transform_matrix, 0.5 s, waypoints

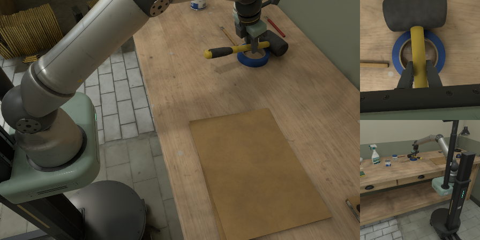R 708 198 933, 28 6 -96, 20 -98 0, 23. Base. Camera 286 -481 1494, 14 60 -78, 97 -25 -2
matrix: 0.937 0.204 0.283 0.708 0.195 -0.979 0.059 0.198 0.289 0.000 -0.957 0.933; gripper: 0.023
base: 0.000 0.000 0.000

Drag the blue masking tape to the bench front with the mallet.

matrix: 0.947 -0.137 0.291 0.517 -0.133 -0.991 -0.033 0.207 0.293 -0.008 -0.956 0.935; gripper: 0.012
